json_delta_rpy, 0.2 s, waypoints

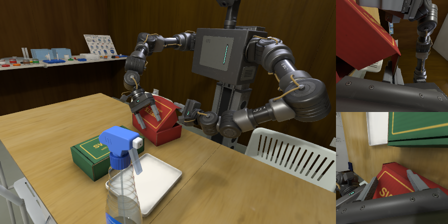R 593 106 89, -14 65 -75, 49 -61 -62, 80. L 451 99 143, 5 -100 0, -28 -2 96, 2. Base. Camera 931 698 457, -53 -74 -42, -83 56 7

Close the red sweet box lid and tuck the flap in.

{"right": {"position": {"x": -0.5, "y": 0.5, "z": -0.4}, "rotation": {"roll": -0.3, "pitch": -0.1, "yaw": 0.8}}, "left": {"position": {"x": 6.7, "y": 0.0, "z": -18.6}, "rotation": {"roll": 0.6, "pitch": -20.5, "yaw": 0.0}, "grip": 0.00}}
